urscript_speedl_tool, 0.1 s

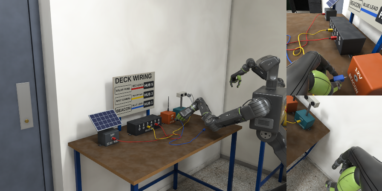R 769 408 2132, 0 100 -1, -81 0 58, 17, tips 15 24 124, 15 70 126, 6 44 74, -10 40 66, -21 39 60. L 270 640 1940, -48 77 43, 67 0 75, 2, tips 16 -35 124, 16 -59 126, 7 -45 64, -10 -43 56, -22 -42 51. Base. Camera 692, 0 23 97, 100 0 0

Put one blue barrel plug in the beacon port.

speedl(in_tool([0.000, 0.000, 0.000, 0.00, 0.00, 0.00]), a=5) # right
rq_move(210) # right
set_thumb([0.000, 0.000, 0.000]) # right
set_index([0.000, 0.000, 0.000]) # right
set_middle([0.000, 0.000, 0.000]) # right
set_ring([0.000, 0.000, 0.000]) # right
set_little([0.000, 0.000, 0.000]) # right
speedl(in_tool([0.018, 0.019, 0.026, 0.00, 0.00, 0.00]), a=5) # left
rq_move(254) # left
set_thumb([0.000, 0.000, 0.000]) # left
set_index([0.000, 0.000, 0.000]) # left
set_middle([0.000, 0.000, 0.000]) # left
set_ring([0.000, 0.000, 0.000]) # left
set_little([0.000, 0.000, 0.000]) # left
set_base([0.000, 0.000, 0.00])
